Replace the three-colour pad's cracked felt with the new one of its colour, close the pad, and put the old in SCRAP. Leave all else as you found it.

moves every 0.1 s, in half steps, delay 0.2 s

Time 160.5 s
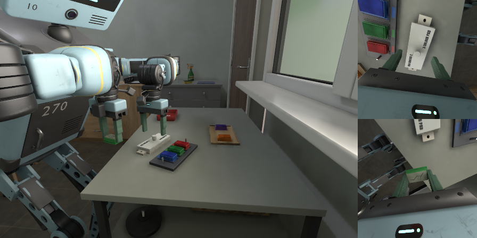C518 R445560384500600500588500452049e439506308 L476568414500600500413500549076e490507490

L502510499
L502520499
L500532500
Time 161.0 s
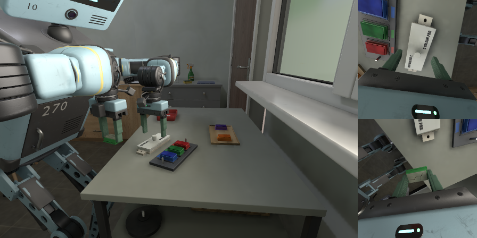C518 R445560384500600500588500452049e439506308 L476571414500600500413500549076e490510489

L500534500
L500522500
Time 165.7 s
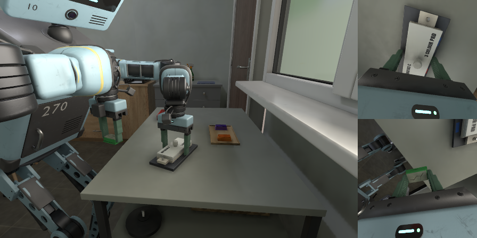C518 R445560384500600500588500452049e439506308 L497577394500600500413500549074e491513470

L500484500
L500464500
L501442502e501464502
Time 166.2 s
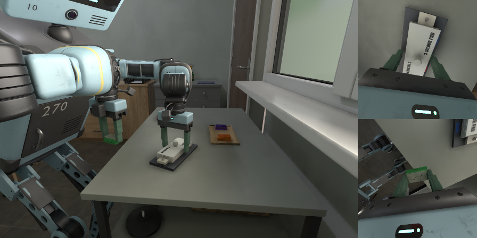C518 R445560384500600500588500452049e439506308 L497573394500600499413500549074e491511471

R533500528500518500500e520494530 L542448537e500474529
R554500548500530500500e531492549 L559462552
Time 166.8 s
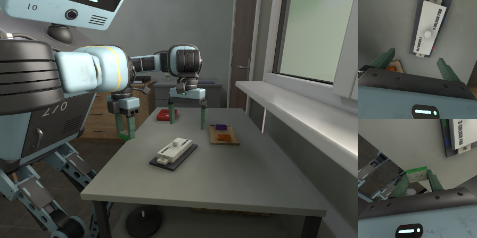C518 R459560395500600500573500431049e447504322 L511555406499600500413500549110e491502482

R582500568500546500500 L568476558
R575500560502542499500 L559480552
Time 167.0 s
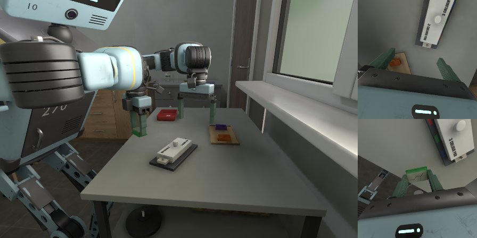C518 R466560401499600500563500423049e449505327 L517553411499600500413500549110e491501483

R556500547502532499500 L545484537
R536500529500520500500 L528490524
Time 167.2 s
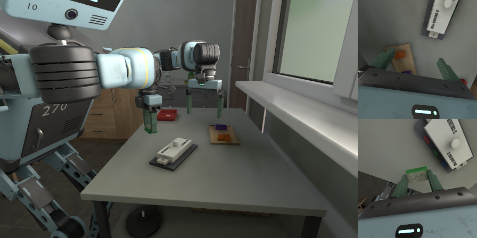C518 R475560408499600500549500413049e452505336 L525551418499600500413499549110e490501486

R520500515499510498500 L515494512
hold
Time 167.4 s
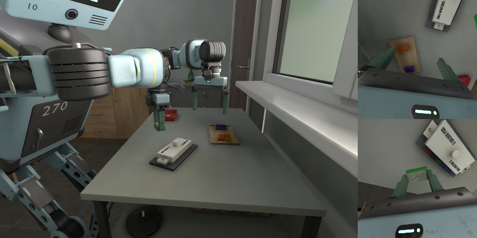C518 R483560414499600500536501407049e454506345 L531549423499600500413499549110e490500488

hold
hold
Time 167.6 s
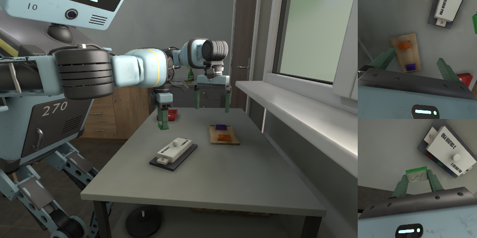C518 R485560416500600500533500406049e454506346 L532548424499600500413499549110e490500488

L500500500 B500501501
B500505505
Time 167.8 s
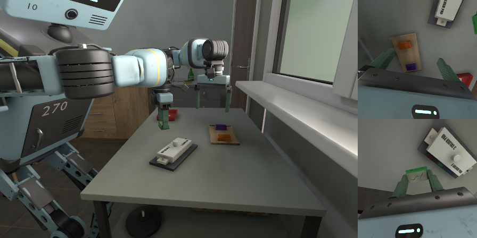C518 R485560416500600500533500406049e454506346 L532548423499600500413499549110e490500488

B500511510
R502500503500502500500 B499516515
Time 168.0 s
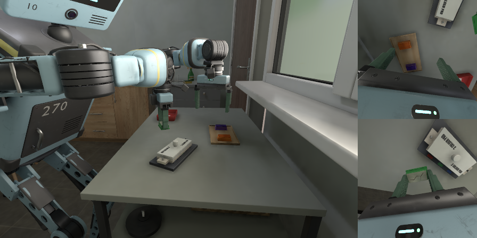C518 R485560416500600500534500406049e455506347 L532548424499600500413500549110e490500489

B499521520
R498500501 B498526524
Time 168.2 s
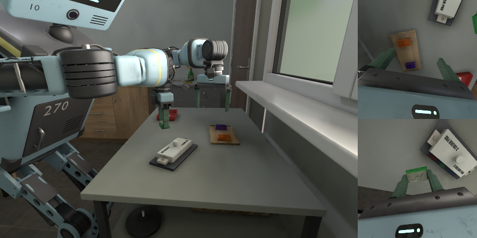C518 R486560420500600500535500406049e457506352 L533548429499600500412500548110e489500495

B498530527
B498532530
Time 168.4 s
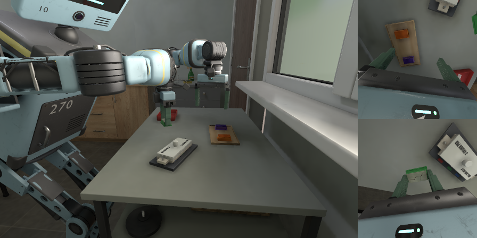C518 R487560429500600500537500407049e461506360 L534548440499600500411500545110e488500504

B498534533
B498536534
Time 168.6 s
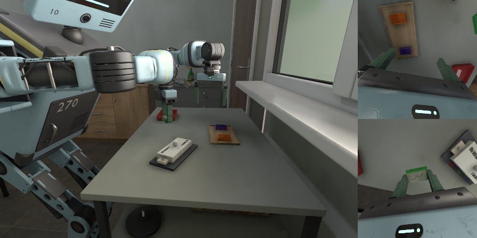C518 R488560441500600500541500409049e465506371 L534548453499600500409500541110e486500516

B498536534
B498536534
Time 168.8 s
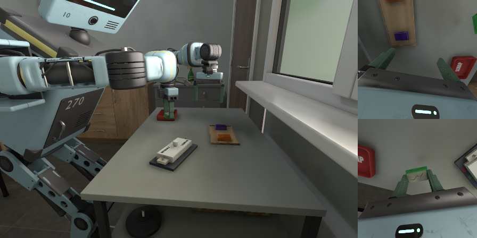C518 R489560454500600500546500411049e470506384 L534548469499600500407500536110e483500530

R500500500 B498534533
B498532531
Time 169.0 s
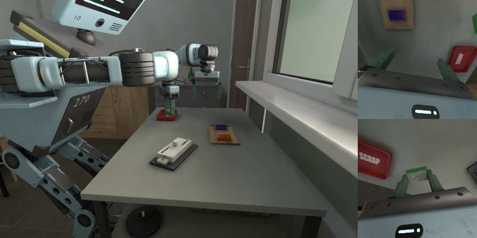C518 R489560465500600500549500413049e472506390 L534548481499600500405500532110e481500536

B498529528
B498526524
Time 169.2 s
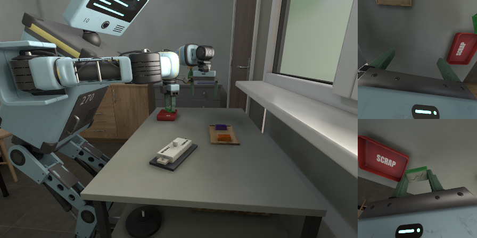C518 R488560481500600500555500416049e476506408 L532548501499600500404500526110e475500555

B499522520
B499516516
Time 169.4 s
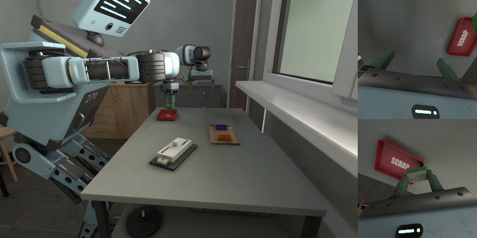C518 R487560490500600500557500418049e477506414 L531548510499600499403500523110e473500560

B500511511
hold
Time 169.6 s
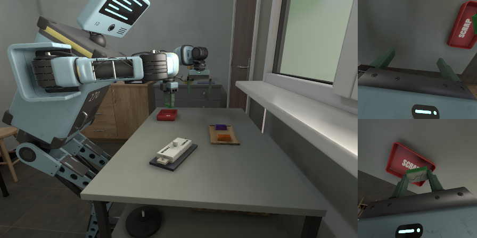C518 R486560498500600500560500420049e479506422 L529548520500600499402500520110e469500568

hold
hold
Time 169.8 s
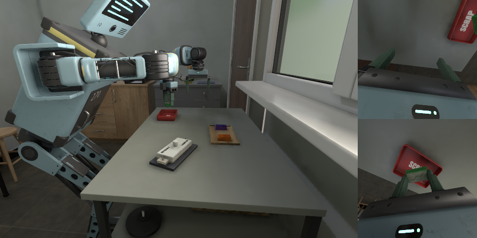C518 R486560503500600500561500421049e479506426 L528548526500600499402500518110e467500573

hold
hold
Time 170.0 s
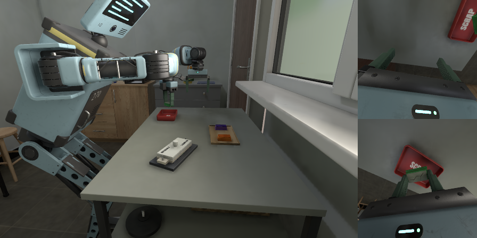C518 R486560503500600500561500421049e479506427 L528548526499600499402500518110e467500573

hold
hold
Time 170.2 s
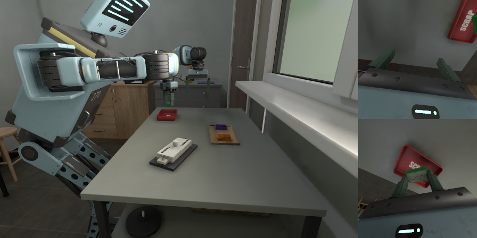C518 R486560503500600500561500421049e479506426 L528548525499600500402500519110e467500573

R499502498
R496512498
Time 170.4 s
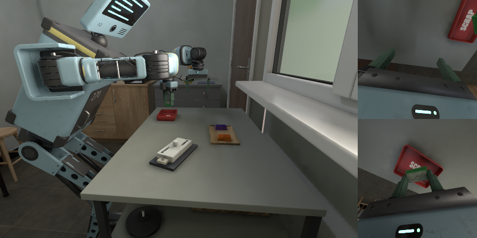C518 R486560503500600500561500421049e479506427 L528548526499600500402500518110e467500573

R495526496
R493546493
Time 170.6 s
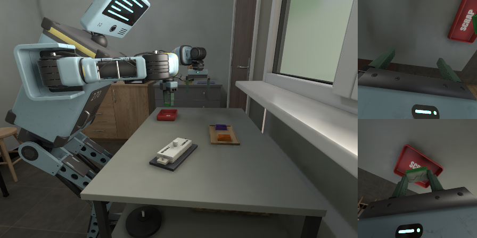C518 R486561503500600500561500421049e479506426 L528548526499600500402500518110e467500573

R490560492
R494556494
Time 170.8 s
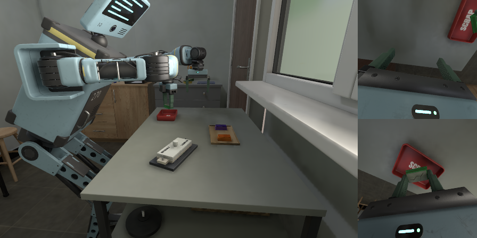C518 R485564502500600500561500421049e480507426 L528548526500600500402500518110e467500573

R499544498
R500528500
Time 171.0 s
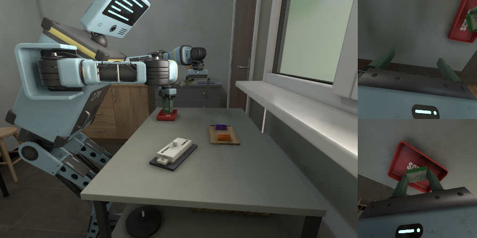C518 R484572501500600500562500421049e480513425 L528548526499600500402500518110e467500573

R500516500
hold
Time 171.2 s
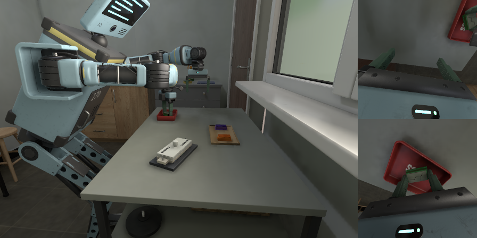C518 R484576501500600500561500421049e480515425 L528548526499600500402500518110e467500573

hold
R500502500500500500510
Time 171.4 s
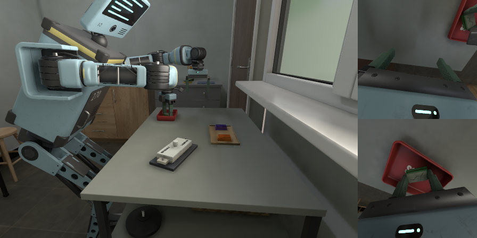C518 R484576501500600500562500421049e479515425 L528548526500600500402500518110e467500573

hold
hold
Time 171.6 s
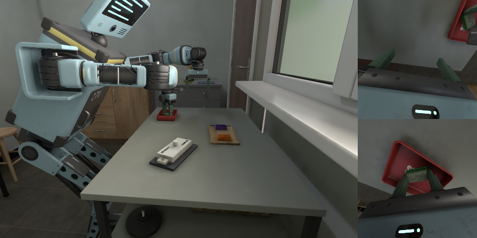C518 R484576501500600501562500421049e479515425 L528548526500600500402500518110e467500573

hold
R498498501
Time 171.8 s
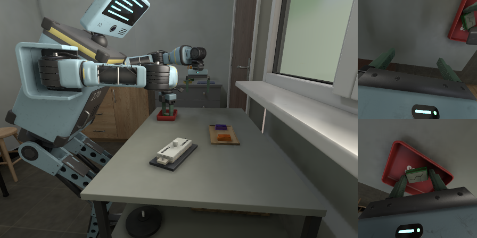C518 R484577501500600501562500421059e479515425 L528548526499600500402500518110e467500573

R500488500
R500474500e501480502
R499452498e502468496
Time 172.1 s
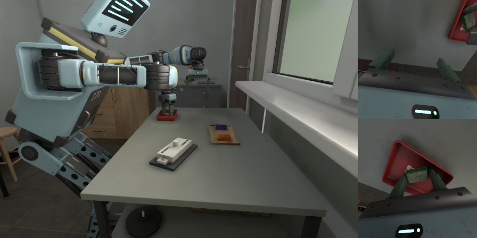C518 R484576501500600500562500421059e479515425 L528548526499600500402500518110e467500573

R496432498500500500540e502460496
R484420491498500501540e502456492
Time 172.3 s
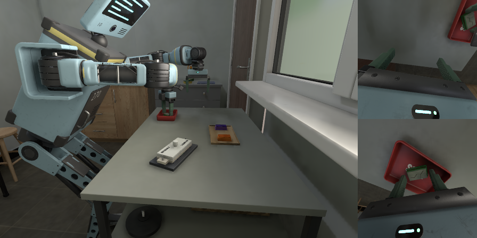C518 R484573501500600500562500421059e480514425 L528548526500600500402500518110e467500573

R473414485498500501540e501454487
R465426480500500500528e501460480
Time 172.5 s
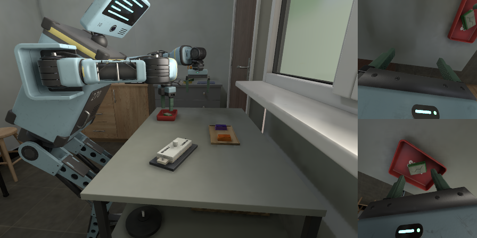C518 R482562500500600500561500421082e480507424 L528548526499600500402500518110e467500573

R464444479
R472464483
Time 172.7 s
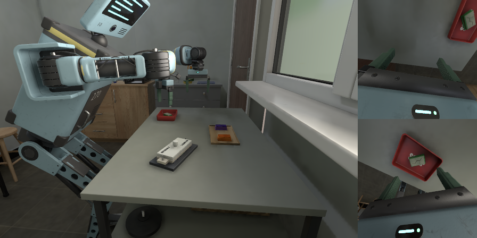C518 R478554498500600500561500421110e480502422 L528548526500600500402500518110e467500573

R483478490
R493490497
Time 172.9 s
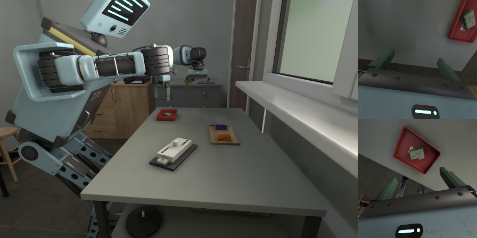C518 R475550497500600500561500421110e480501421 L528548526499600500402500518110e467500573

hold
R500500500
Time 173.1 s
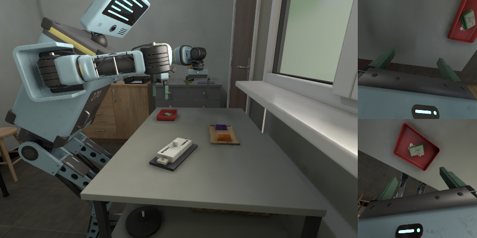C518 R474548496500600500561500421110e480499420 L528548526499600500402500518110e467500573

hold
hold
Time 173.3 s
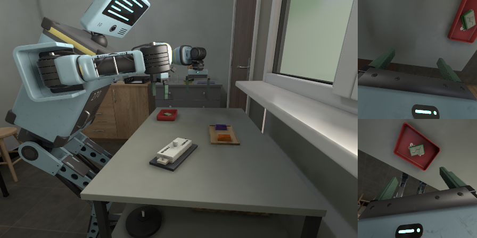C518 R474548496500600500561500421110e480499420 L528548526499600500402500518110e467500573

hold
hold
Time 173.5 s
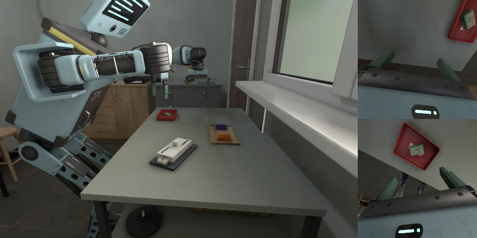C518 R474548496500600500561500421110e480499420 L528548526499600500402500518110e467500573

hold
hold
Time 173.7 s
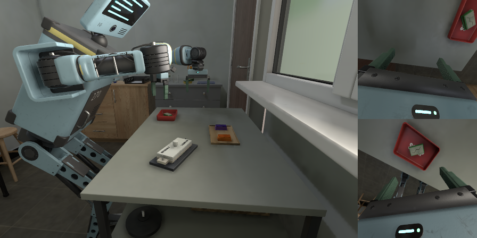C518 R474548496500600500561500421110e480499420 L528548526499600500402500518110e467500573

hold
hold
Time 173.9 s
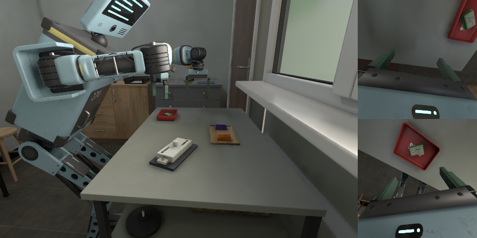C518 R474548496500600500561500421110e480499420 L528548526499600500402500518110e467500573

done
